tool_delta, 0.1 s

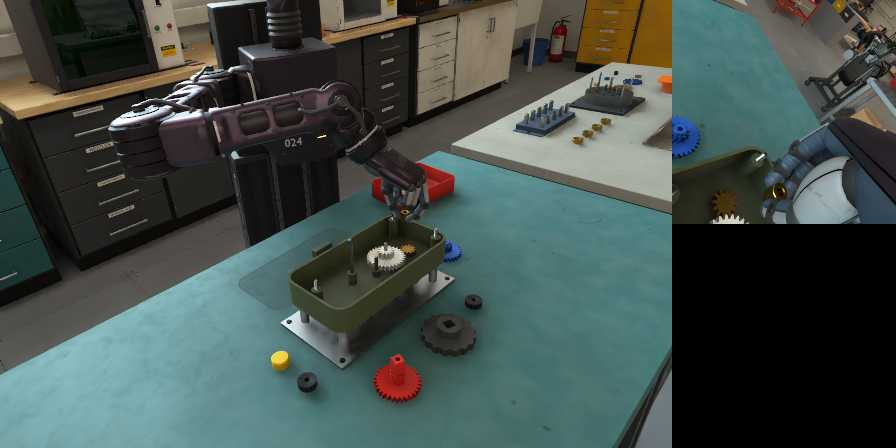R 84 376 661, 1 100 0, 96 -1 -27, 6, tips 13 30 104, 21 49 105, 5 48 105, -8 34 48, -18 34 44. Camera 518, -3 51 86, 100 6 0

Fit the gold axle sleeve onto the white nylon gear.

R489473521501501493494t501509497i499496498m500495498r500500499l500500500
